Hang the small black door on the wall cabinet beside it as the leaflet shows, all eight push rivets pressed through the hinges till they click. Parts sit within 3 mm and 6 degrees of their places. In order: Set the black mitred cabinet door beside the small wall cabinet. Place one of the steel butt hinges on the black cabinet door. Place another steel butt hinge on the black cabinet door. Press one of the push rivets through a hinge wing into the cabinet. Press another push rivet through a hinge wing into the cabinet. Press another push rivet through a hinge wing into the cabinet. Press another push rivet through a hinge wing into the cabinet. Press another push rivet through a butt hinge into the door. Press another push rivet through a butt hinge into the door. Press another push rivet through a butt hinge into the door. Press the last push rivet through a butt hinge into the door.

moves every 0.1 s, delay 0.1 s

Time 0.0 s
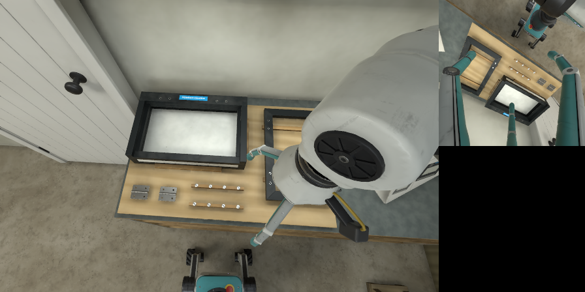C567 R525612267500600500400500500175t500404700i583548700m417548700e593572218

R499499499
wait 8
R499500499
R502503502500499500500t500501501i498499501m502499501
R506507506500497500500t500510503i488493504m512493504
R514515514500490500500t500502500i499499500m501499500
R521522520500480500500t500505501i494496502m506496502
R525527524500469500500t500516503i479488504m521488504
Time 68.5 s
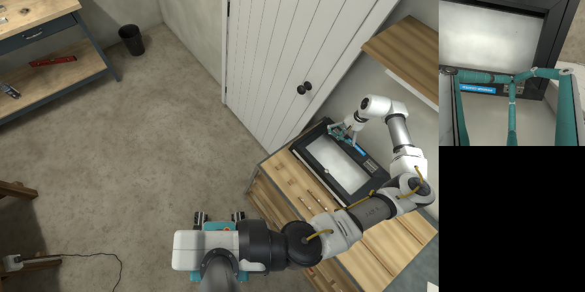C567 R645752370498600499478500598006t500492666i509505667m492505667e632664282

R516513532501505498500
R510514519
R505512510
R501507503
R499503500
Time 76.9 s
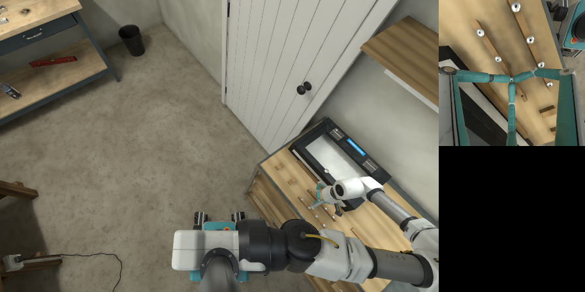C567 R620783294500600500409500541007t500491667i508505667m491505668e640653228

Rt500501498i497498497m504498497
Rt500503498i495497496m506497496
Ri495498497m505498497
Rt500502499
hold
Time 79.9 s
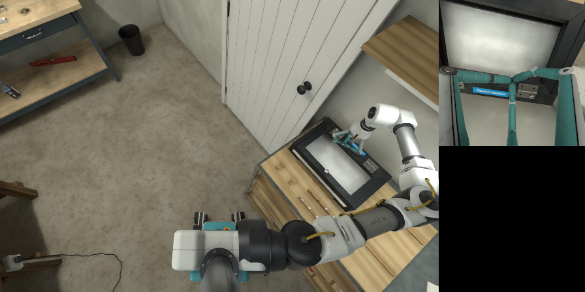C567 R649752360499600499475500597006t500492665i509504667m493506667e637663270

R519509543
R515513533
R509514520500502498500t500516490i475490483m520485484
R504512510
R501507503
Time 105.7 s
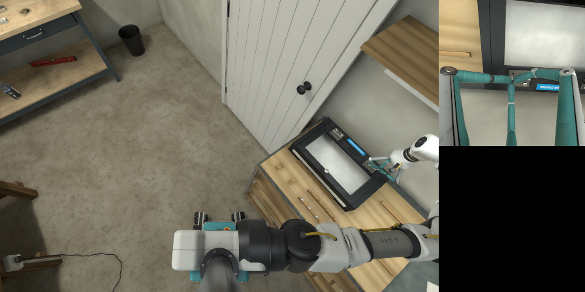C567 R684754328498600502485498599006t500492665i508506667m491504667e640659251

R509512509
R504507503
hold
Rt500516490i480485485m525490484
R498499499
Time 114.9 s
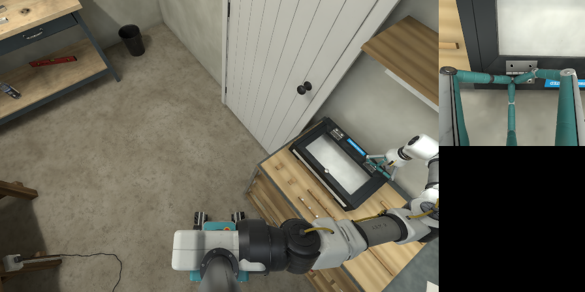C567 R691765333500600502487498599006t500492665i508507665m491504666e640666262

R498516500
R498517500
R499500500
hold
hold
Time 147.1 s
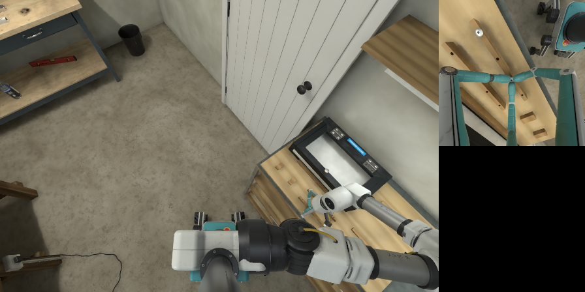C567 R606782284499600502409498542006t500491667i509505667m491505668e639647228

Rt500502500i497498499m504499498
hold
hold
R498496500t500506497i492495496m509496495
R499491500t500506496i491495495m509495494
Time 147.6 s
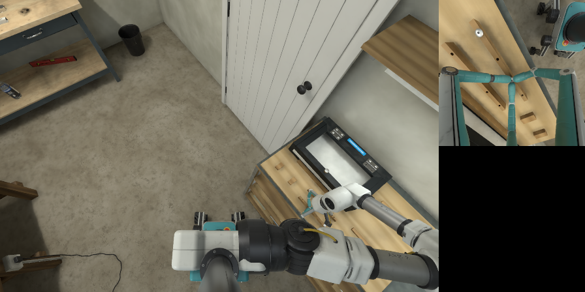C567 R606782284499600502409499542006t500492667i509505667m491505668e639647228

R500482501t500507496i490495494m510495494
R503473503i489494493m511494493
R510465507t500508496
R516458512t500508495i488493492m512493492
R525452518t500509494m513493491e492487477
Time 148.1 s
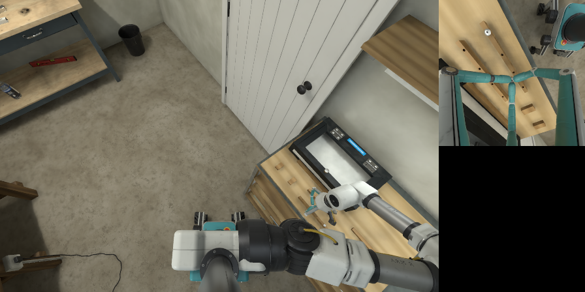C567 R608773286499600502409499542006t500492667i509505667m491505667e638644224

R531448522i486492491e492491480
R539450527t500510494m515492490e495496486
R545455532i485492490
R551468536500501500500t500511493i484491489m516491489
R555480540
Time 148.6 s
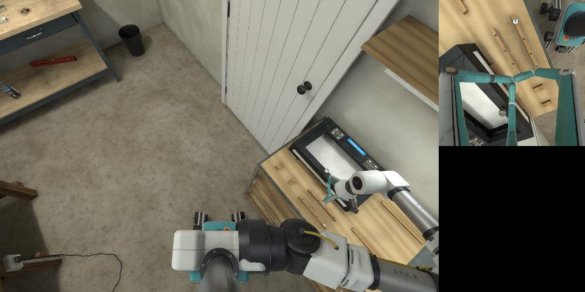C567 R623755297499600502409499542006t500492667i509505667m492505667e636640217

R558491542500501500500t500512493i483491488m517491488
R560496542500501500500
R560498542
R560498542
R560499542501501499500t500513492i481490487m519489486
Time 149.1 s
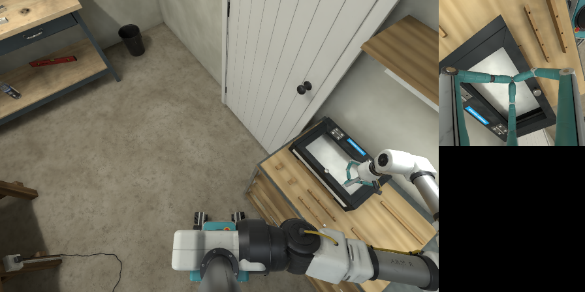C567 R647752313498600502410498543006t500492666i509505667m492505667e639646227

R559499541t500515491i479489485m521489485
R556501540t500515490i478488484m521488484
R552504537500501499500t500516490m522488483
R543509530i477488483
R533513523t500517489m523487482
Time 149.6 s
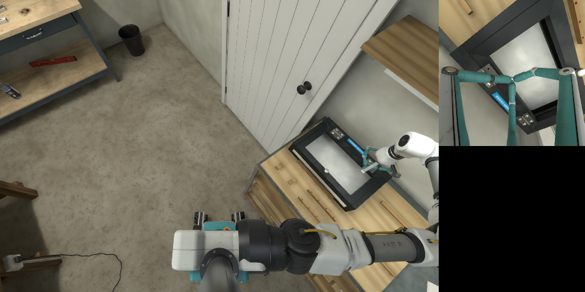C567 R670753330498600502410497544006t500492666i509505667m492506667e641656245

R521514514
R511512507
R505508502t500512493i480490487m519489486
Rt500511494i482491488m517490488
hold
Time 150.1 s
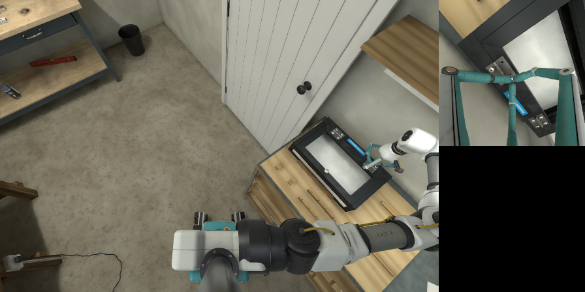C567 R677758335498600501411498545006t500492667i509505667m492505667e640662255

hold
R498499499
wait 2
R498499499
R499500499
R499502499
R499504499
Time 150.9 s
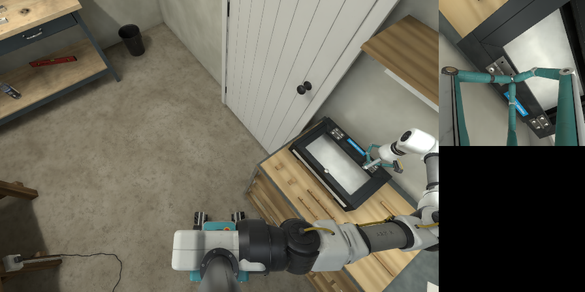C567 R678759335499600502411498545006t500492667i509505667m492505667e640662255

R499505499
R499506499
R499506499
R499506499
R499504499
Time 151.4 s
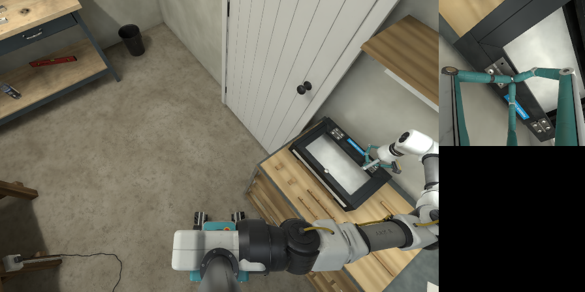C567 R678762335499600502411498545006t500492667i509505667m492505667e639663256

hold
R498500499t500510495i482492488m518491487
hold
hold
hold
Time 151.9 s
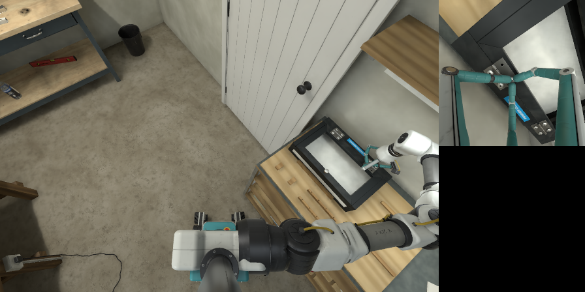C567 R678763335499600502411498545006t500492667i509505667m492505667e639663256

hold
hold
R498497498
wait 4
R499500499
R499503499
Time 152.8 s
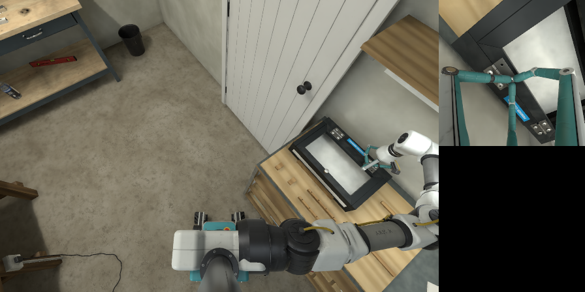C567 R678763335499600502411498545006t500492667i509505667m492505667e639663256

R498505499
R498506499i481493487m518491486
R498506499
R498507498t500511495i480492487m519490486
R498510499t500513493i478491485m521489484
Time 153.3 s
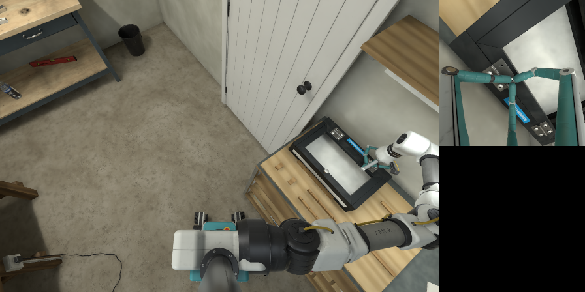C567 R678764335499600502411498545006t500492667i509505667m492506667e640664257

R498512499t500514492i476489484m523488483
R498513499500500500500t500515491i476489482m524487481
R498515498t500518488i478487485m522486485
R498516498
R498517498
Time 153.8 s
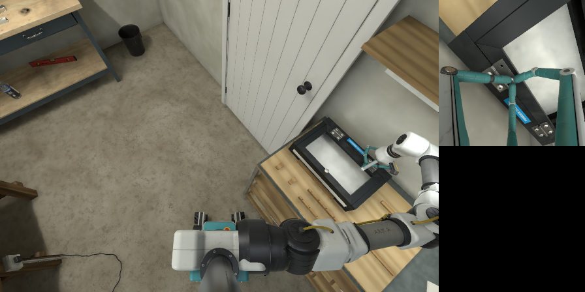C567 R679765336499600503411498545006t500492665i509505665m492506665e641664258

R500500500500500500500
hold
hold
R500501500
R500501500
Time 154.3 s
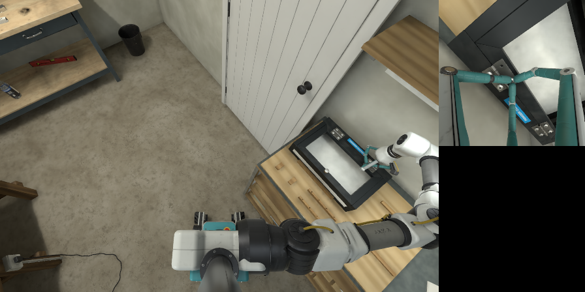C567 R679765336499600503411498545006t500492665i509505666m492506666e641664257

hold
R500500500t500510494i487492493m513492493
R500498500t500501500i498499500m502499500
R500495500t500499500i500500501m500500501
R500490499t500498500i501501500m499501500
R498481497t500497500i502501500m497501500
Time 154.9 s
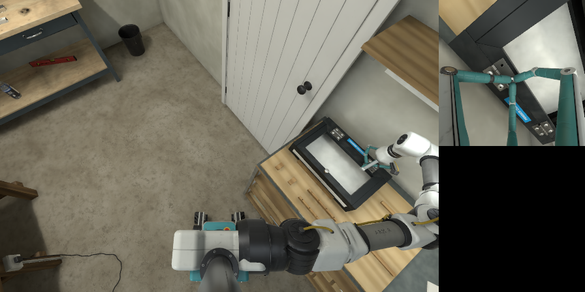C567 R679764336499600503411498545007t500492665i510505667m492506667e640664257

R494469492t500497500i502501499m497502500
R486464483t500496501m497501501
R477468468i502501501m497501501
R468477456499499500500t500497501i501501501
R462487447t500498501
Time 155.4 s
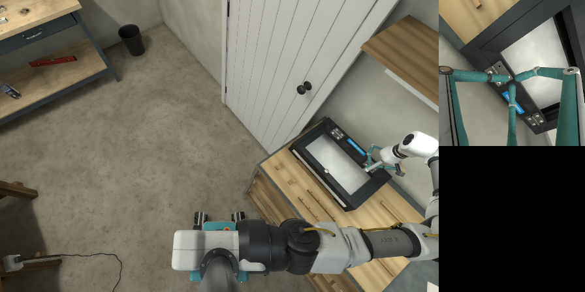C567 R674754329500600503411498545016t500486666i513507667m488508667e640658249

R458493444
R457497442499499501500e492471451
R457498442
R457499442500499501500
R458499442500499501500
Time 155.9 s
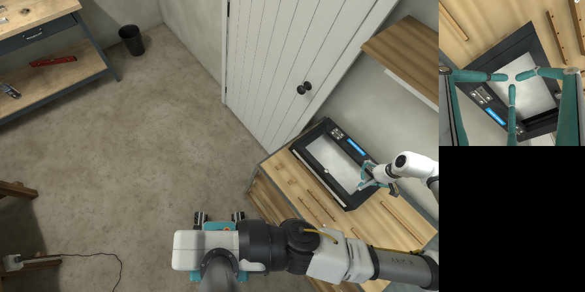C567 R659752308501600502410499544017t500485667i513507667m487508667e638644228

R457499442
R457499443499499501500
R457501444e479478461
R457508447499499500500e480481465
R457519451e485489475
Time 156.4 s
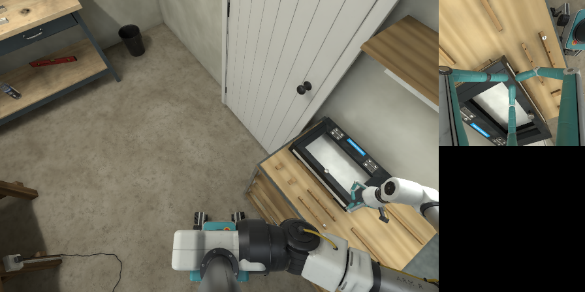C567 R643752285501600502410500543017t500485667i513507667m487508667e631632210

R458530458499499500500
R460540465
R463546472
R467547477500499501500e511515514
R473544482e513518517
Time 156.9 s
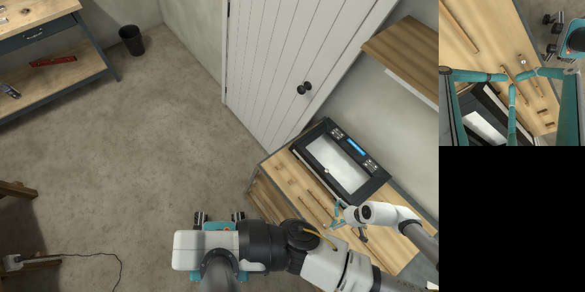C567 R628767269501600501409500542017t500485667i513507667m487508668e628629205

R480539487e513520517
R487532492
R492523496
R496515499
hold
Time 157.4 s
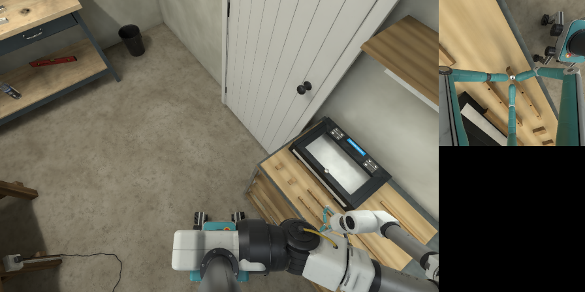C567 R622781265500600502409499541017t500485667i513507667m487508668e632635211

R498503500
hold
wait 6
R499500501
hold
hold
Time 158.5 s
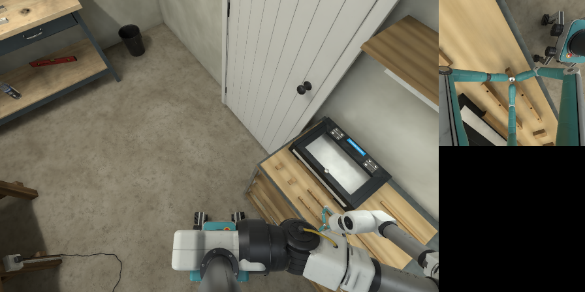C567 R621782265500600502409499541017t500485667i513507667m487508668e633637213

hold
R498500500t500502500i498499500m502499500
R497500499t500505500i496498500m504497500
Rm504497500
Rt500505500i496498500m504497500
Rt500505500i496498500m504497500
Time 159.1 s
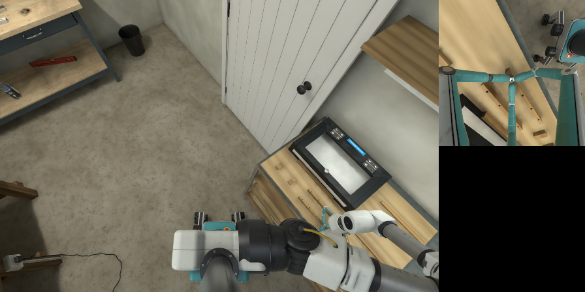C567 R621783265500600502409499541009t500489667i510506667m490506668e633637213

Rt500500501i500499500m501500500
R499500500t500501499i497498498m504498498
Rt500503497i495497496m506497496
hold
Ri495498497m505498497
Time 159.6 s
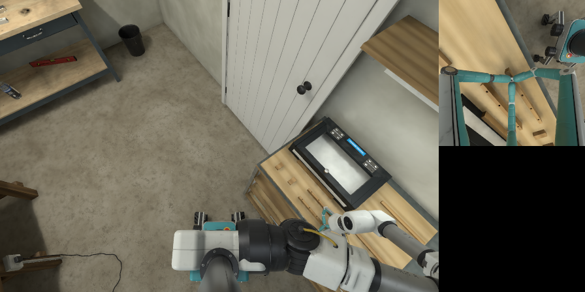C567 R621783265500600502409499541006t500491667i509505667m491505668e634637213

Rt500502499
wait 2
R498496500t500505497i491496495m509496495
R499492500
R499484501t500506497i490496494m510495494
R501476502t500506496i489495493m511495493
R507469506t500507496i488495493m512494493
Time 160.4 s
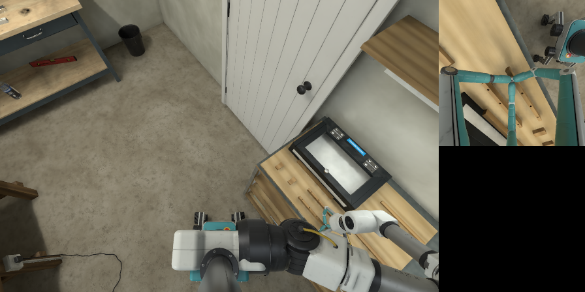C567 R621780265500600502409500541006t500492666i509505667m492505667e633636212

R513463510i487494492m512494492
R521457516t500508496m513493492e488487483
R527452520t500509495i486494491m514493491e489489485
R532451525i485493491e492494488
R536453530500501500500t500510494i484493490m515492490e498500497
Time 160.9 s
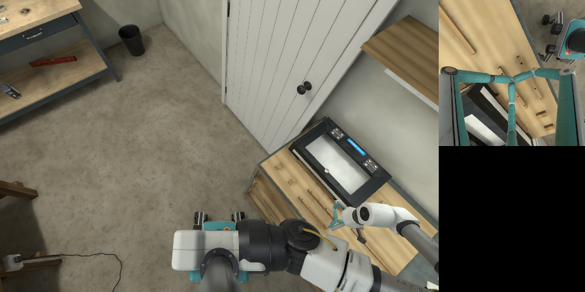C567 R629764270500600501409500541006t500492666i509505667m492505667e628629206

R540463537m516492489
R543474543i483492489m517491489
R544485548500501500500t500511493i482491488m518491488
R545492551
R545496552t500512492i481491487m519490487
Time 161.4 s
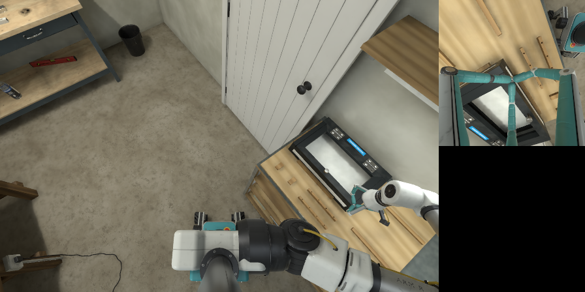C567 R646752286500600501409499542006t500492666i509505667m492505667e630631209

R545498552e520531541
R545499552501501499500t500513492i479490486m520490486
R545499552t500514491i479490485m521489485
R545499551500502499500
R545499551t500515491i477489484m522488484
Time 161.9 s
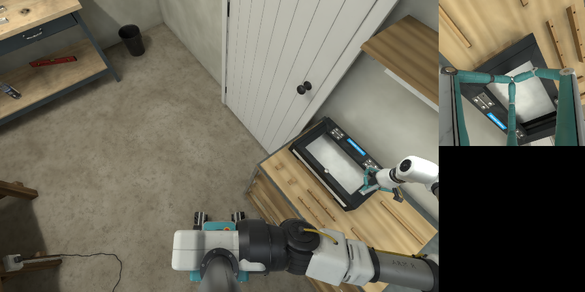C567 R664752307499600501410499543006t500492666i509505667m492505667e638642225

R542502548t500515490i477488483m523488483
R537506543
R530510534
R522513526
R514513516
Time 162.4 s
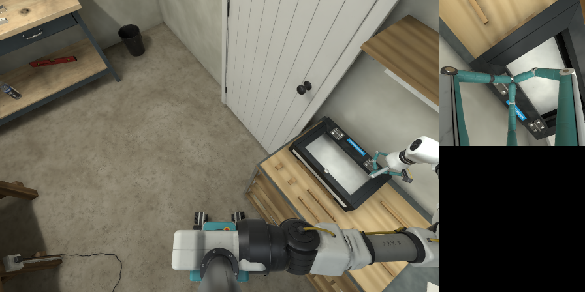C567 R680754324499600501410499544006t500492666i509506667m492505667e640655245

R507511508
R502507503
hold
R499500499501500499500
R499499499
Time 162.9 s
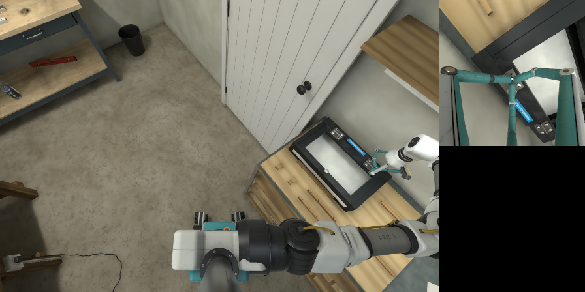C567 R683758328500600501410500544006t500492666i509506667m492505667e640660251

hold
R498499499i476488482m524488482
hold
hold
hold
hold
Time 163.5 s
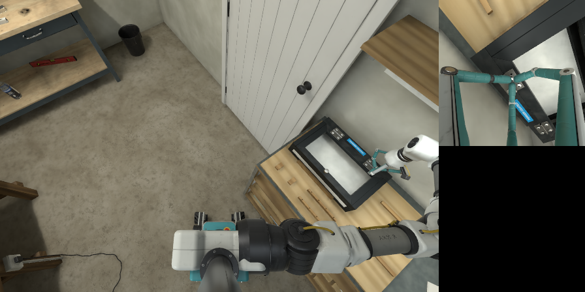C567 R683759328501600502410500544006t500492666i509506667m492505667e640660251

hold
R499498498
R499497497
hold
hold
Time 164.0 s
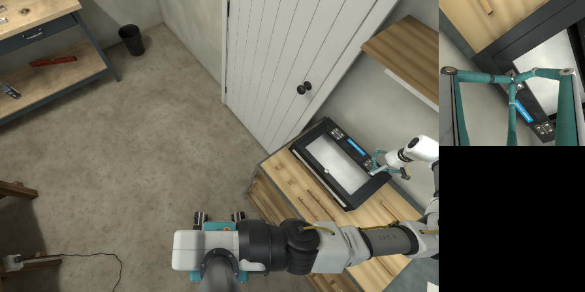C567 R683759328501600502410500544006t500492666i509506667m492505667e640659251

Rt500515491
hold
hold
R499499499
R499501500
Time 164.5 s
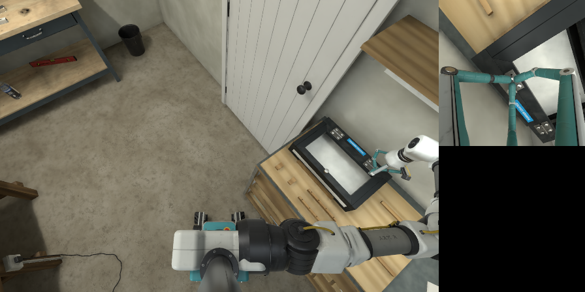C567 R683758328501600502410500544006t500492666i509506667m492505667e640659250

R499503501
R499505500
R498505500
R498506499t500514492i475489482m524488482
R498505499
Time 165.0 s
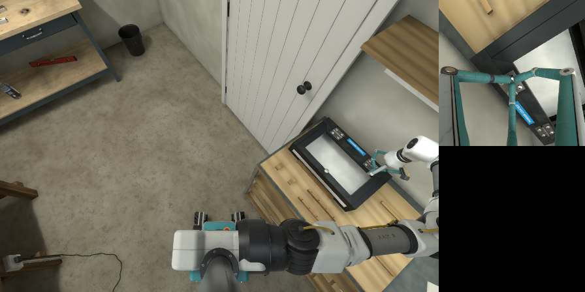C567 R683760328500600502410500544006t500492666i509506667m492505667e640660251

R498505499
R498504499
hold
hold
hold
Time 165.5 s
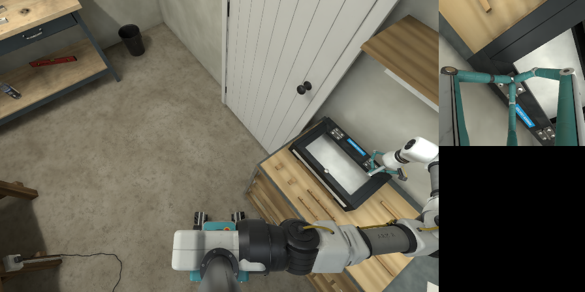C567 R683763328500600502410500544006t500492666i509506667m492505667e640661252

hold
hold
R499500499
R499503499
R499505499
